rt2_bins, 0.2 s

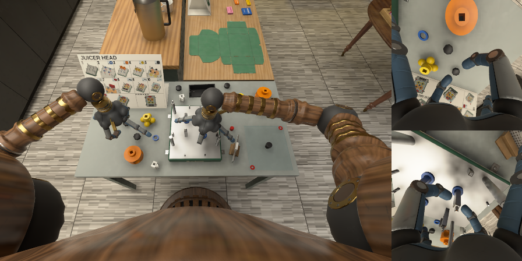R 475 -39 92, 2 6 -100, -94 33 0, 37, tips 0 -28 163, 146 0 157, 0 29 163, -146 0 158. L 481 357 128, 0 0 -100, -95 32 0, 41, tips 0 30 163, 146 0 158, 0 -30 163, -144 0 160. Base. Head 0 64. Camera 98 2 886, 44 0 -90, 0 -100 0

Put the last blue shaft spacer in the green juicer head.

0 128 128 155 128 128 128 206 128 128 128 128 128 128 128 128 128 128 128 128 128 128 128 128 128 128 202 128 128 128 128 128 128 128 128 128 128 128 128 128 128 128 128 128
